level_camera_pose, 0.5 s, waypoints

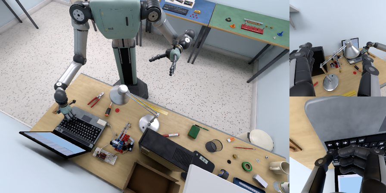R -597 1024 364, -17 94 -30, 88 0 -48, 0, tips 0 0 145, 23 11 108, 0 12 108, -23 11 108. L 112 579 527, -67 7 -74, -73 13 67, 126, tips 0 76 145, 23 -74 147, 0 -74 147, -23 -74 147. Base. Camera 1073, 2 88 48, 100 -3 0
R351756341483594470588500452000t500500500i500500500m500500500r500500500 L528645382433507426427513567126t500500500i500500500m500500500r500500500 B500500500

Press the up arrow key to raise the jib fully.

R351757341483594469588500452000m500501500 L528645382433507426427514567126
